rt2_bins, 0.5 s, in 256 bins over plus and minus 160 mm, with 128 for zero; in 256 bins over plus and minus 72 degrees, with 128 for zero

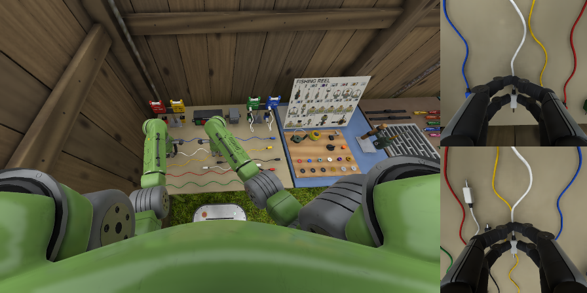R 451 5 44, 1 0 -100, 100 5 1, 0, tips 19 -5 146, 18 4 146, -18 11 145, -18 -11 145. L 452 257 43, 1 0 -100, -100 5 -1, 0, tips 18 2 145, 18 -6 147, -18 -10 145, -18 12 145. Base. Camera 96 -1 816, 45 -2 -90, -4 -100 0

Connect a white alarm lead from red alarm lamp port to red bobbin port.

0 118 171 163 128 122 175 255 128 128 128 128 128 128 128 128 128 128 128 128 125 141 141 129 128 81 255 128 128 128 128 128 128 128 128 128 128 128 128 128 128 128
